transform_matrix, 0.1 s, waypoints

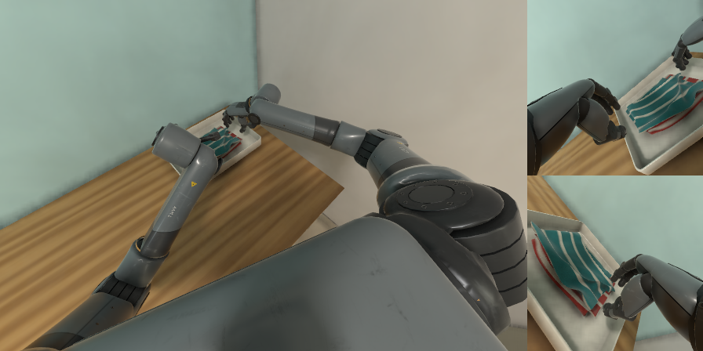R 679 -129 893, 19 9 -98, 73 65 20, 46, tips 17 19 123, 27 80 125, 6 81 125, -16 81 121. L 552 72 975, 23 7 -97, -94 -25 -24, 32, tips 17 -23 123, 26 -71 125, 6 -71 124, -15 -71 121. Base. Head -22 58. Camera 114 -26 1407, 49 -20 -85, -38 -93 0
right matrix: -0.656 0.731 0.187 0.679 0.752 0.652 0.094 -0.129 -0.053 0.202 -0.978 0.893; gripper: 0.046; thumb: 0.017 0.019 0.123; index: 0.027 0.080 0.125; middle: 0.006 0.081 0.125; ring: -0.016 0.081 0.121
left matrix: 0.263 -0.936 0.232 0.552 -0.965 -0.254 0.069 0.072 -0.006 -0.242 -0.970 0.975; gripper: 0.032; thumb: 0.017 -0.023 0.123; index: 0.026 -0.071 0.125; middle: 0.006 -0.071 0.124; ring: -0.015 -0.071 0.121
base: 0.000 0.000 0.000
head: -0.385 1.011

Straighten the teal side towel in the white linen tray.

right matrix: -0.660 0.728 0.188 0.693 0.749 0.656 0.093 -0.123 -0.055 0.202 -0.978 0.893; gripper: 0.035; thumb: 0.017 0.020 0.123; index: 0.026 0.072 0.125; middle: 0.006 0.073 0.125; ring: -0.015 0.072 0.121
left matrix: 0.261 -0.935 0.238 0.552 -0.965 -0.252 0.071 0.073 -0.007 -0.248 -0.969 0.975; thumb: 0.017 -0.022 0.123; index: 0.026 -0.072 0.124
head: -0.383 1.011
